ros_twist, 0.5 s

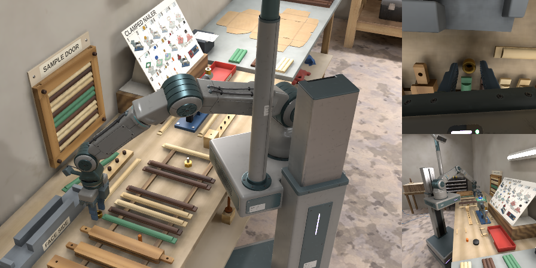R 89 620 22, 0 0 -100, 82 -57 0, 38. Base. Camera -1114 654 1179, 77 -24 -59, -31 -95 -1

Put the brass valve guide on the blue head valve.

twist: {linear: {x: -0.002, y: -0.001, z: -0.009}, angular: {x: 0.00, y: 0.00, z: 0.00}}
gripper: {position: 0.032}
cmd_vel: {linear: {x: 0.000, y: 0.000}, angular: {z: 0.000}}
